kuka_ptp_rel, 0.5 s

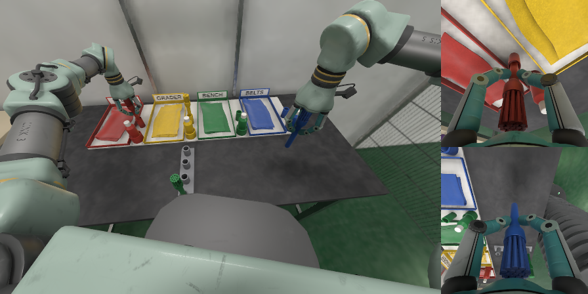R joints 108 40 -93 109 -112 114 46, 459 -179 1059, 0 0 -100, -97 26 0, 13, tips 0 -15 146, 14 7 146, -11 6 147. L joints 94 41 -111 34 -104 99 -129, 608 507 927, 0 0 -100, 0 -100 0, 12, tips 0 13 146, 13 -8 146, -13 -8 146. Torso joints 358. Base. Head 8 52. Camera 101 12 1385, 61 9 -79, 14 -99 0

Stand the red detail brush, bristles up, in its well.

R: GRIP(0.6)
L: GRIP(19.3)
L: SET_thumb({thumb_x 0.0, thumb_y 16.0, thumb_z 6.2})
L: SET_index({index_x 17.7, index_y -10.2, index_z 8.0})
L: SET_middle({middle_x -18.5, middle_y -10.7, middle_z 9.3})
